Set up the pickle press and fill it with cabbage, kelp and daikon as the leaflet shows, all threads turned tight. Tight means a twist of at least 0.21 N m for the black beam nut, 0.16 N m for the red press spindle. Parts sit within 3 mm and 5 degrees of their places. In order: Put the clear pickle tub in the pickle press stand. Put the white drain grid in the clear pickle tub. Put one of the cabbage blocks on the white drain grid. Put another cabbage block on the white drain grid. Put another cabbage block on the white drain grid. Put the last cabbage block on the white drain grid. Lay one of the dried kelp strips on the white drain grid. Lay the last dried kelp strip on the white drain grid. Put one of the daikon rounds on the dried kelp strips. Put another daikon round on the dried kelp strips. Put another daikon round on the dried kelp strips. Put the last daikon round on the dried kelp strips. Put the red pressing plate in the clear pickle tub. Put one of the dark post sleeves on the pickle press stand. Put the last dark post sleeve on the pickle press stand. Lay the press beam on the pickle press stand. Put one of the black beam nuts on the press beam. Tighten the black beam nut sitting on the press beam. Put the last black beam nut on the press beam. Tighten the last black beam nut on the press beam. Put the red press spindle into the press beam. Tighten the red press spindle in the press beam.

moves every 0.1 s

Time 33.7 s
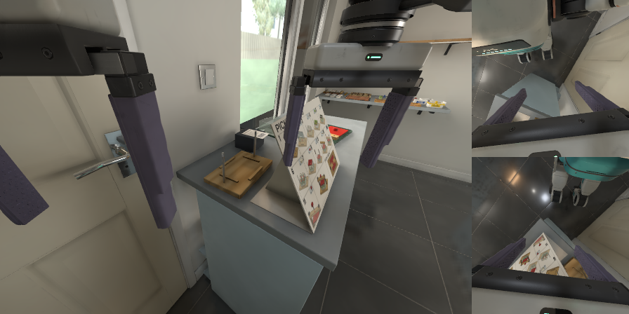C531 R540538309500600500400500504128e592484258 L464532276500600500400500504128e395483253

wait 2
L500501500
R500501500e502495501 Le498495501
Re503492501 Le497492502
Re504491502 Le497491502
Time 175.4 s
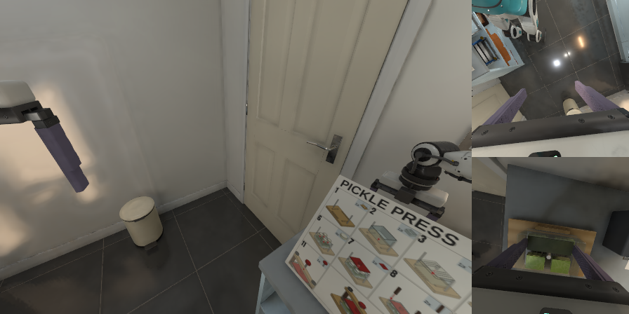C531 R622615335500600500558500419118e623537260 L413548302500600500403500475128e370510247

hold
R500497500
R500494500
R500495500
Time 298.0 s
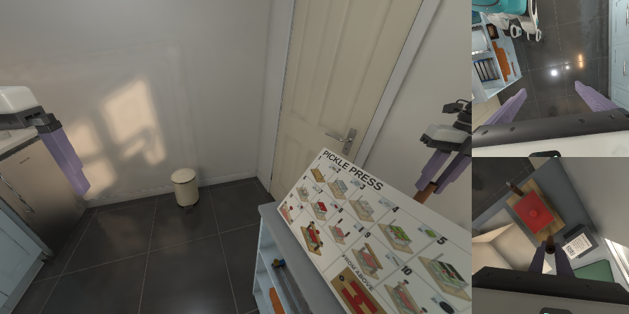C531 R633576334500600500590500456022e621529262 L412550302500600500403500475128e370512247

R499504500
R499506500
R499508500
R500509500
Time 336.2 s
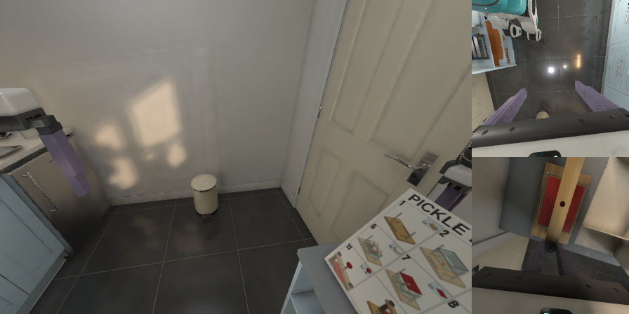C531 R642596326500600500403500476030e627542254 L412551302500600500403500475128e370512247

R500501500500511500500
hold
hold
R500501500500499500510
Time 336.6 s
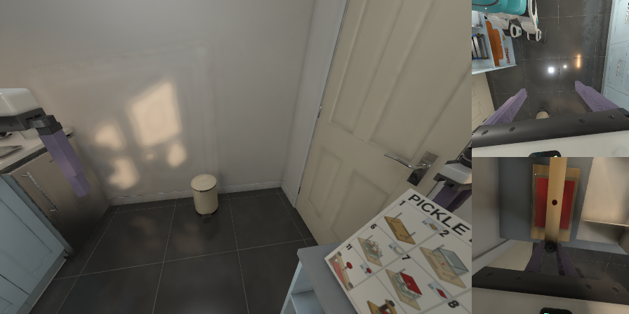C531 R642596327500600500401500486030e627542254 L412551302500600500403500475128e370512247

R500501500500499500509
hold
hold
R500500500500497500500
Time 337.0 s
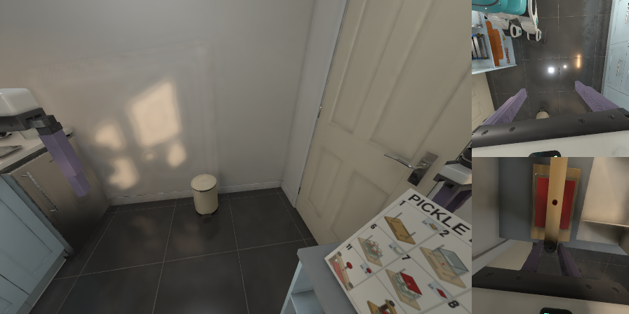C531 R642597326500600500401500484039e627542254 L412551302500600500403500475128e370512247

R500500500500478500500
R500500500500458500500
R500500500500449500500
R500500500500448500500
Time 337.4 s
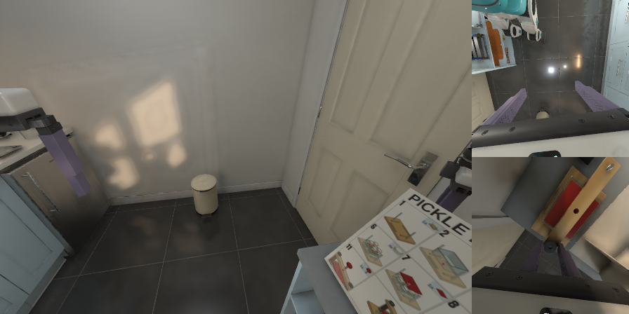C531 R642597326500600500429500430039e627542254 L412551302500600500403500475128e370512247

R500500500500448500500
R500500500500447500500
R500500500500447500500
R500500500500448500500
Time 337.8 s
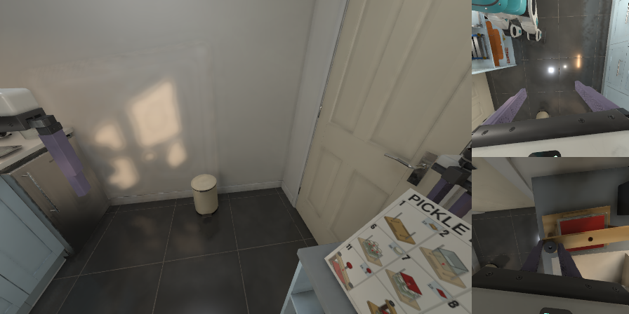C531 R642597326500600500500500400039e627542254 L412551302500600500403500475128e370512247

R500500500500448500500
R500500500500448500500e501496498 Le501500500
R500500500500447500500
R500499500500447500500
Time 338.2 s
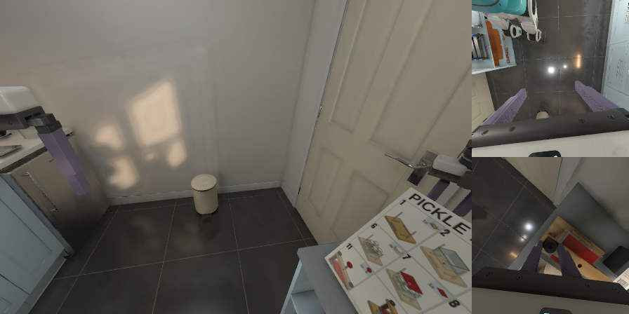C531 R642596326500600499572499431039e627540254 L412550302500600500403500475128e370512247

R500499500500448500500
R500500500500448500500
R501500500500448500500
R501500500500448500500
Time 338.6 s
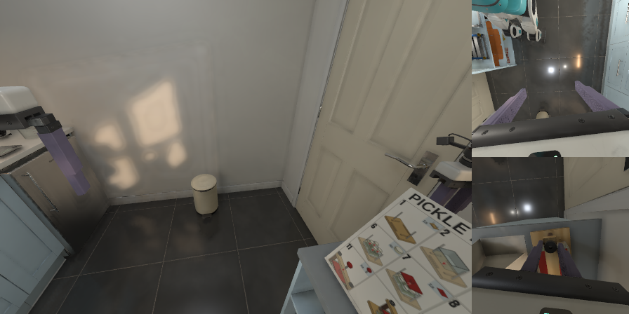C531 R643596326501600500600499502039e627540254 L412550302500600500403500475128e370512247

R500500500500448500500
R500500500500447500500
R500500500500447500500
R500500500500448500500
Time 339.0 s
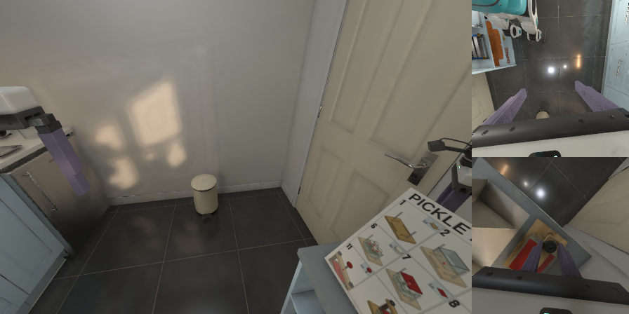C531 R642596326501600500568499574039e627540253 L412550302500600500403500475128e370512247

R500500500500448500500
R500500500500448500500
R500500500499448500500
R500500500499447500500
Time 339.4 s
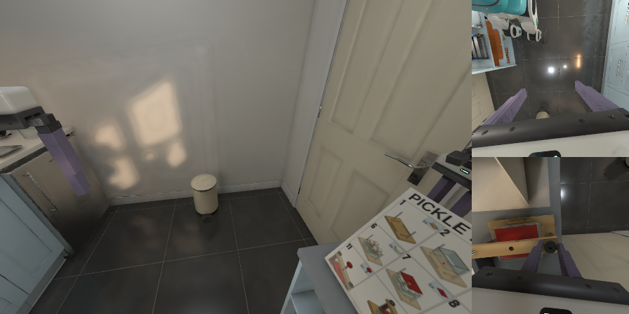C531 R642596326500600500495500600039e627540254 L412550302500600500403500475128e370512247

R500500500500447500500e500497500
R500500500500448500500
R500500500500448500500
R500501500500451500500
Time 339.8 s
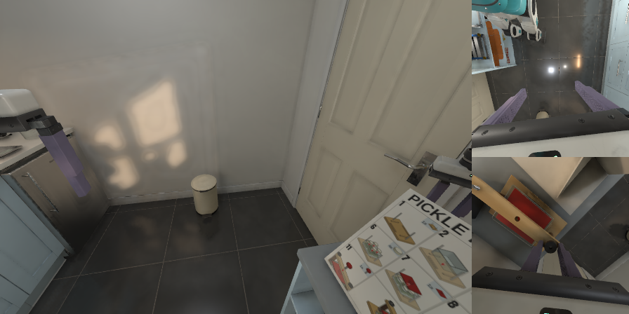C531 R643597326500600500426500567039e627540254 L412551302500600500403500475128e370512247

R500500500500466500500
R500499500500483500500
hold
R499499500500499500500
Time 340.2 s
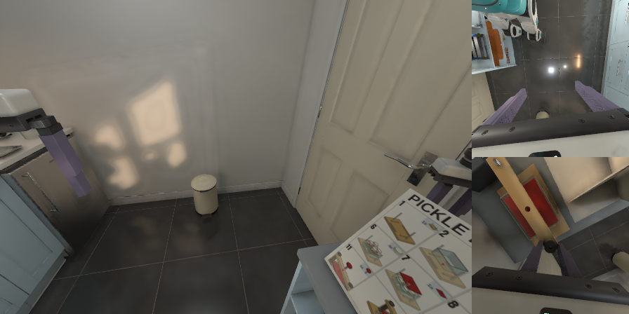C531 R643597326500600500412500547039e627540254 L412551302500600500403500475128e370512247

R500500500
R500500500500500500485
hold
hold
hold
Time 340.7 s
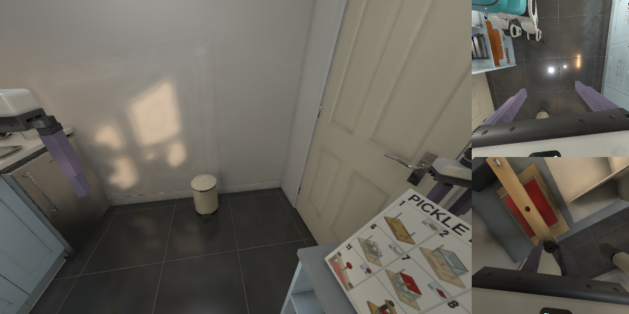C531 R642597326500600500412500547031e627540254 L412551302500600500403500475128e370512247

hold
hold
R500500500500513500500
R500500500500535500492
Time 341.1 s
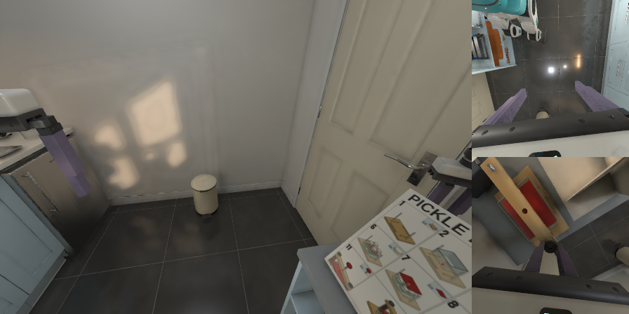C531 R642597326500600500420500560031e627540254 L412551302500600500403500475128e370512247

R500500500500550500500
R500500500500554500500
R500500500500555500500
R500500500500555500500
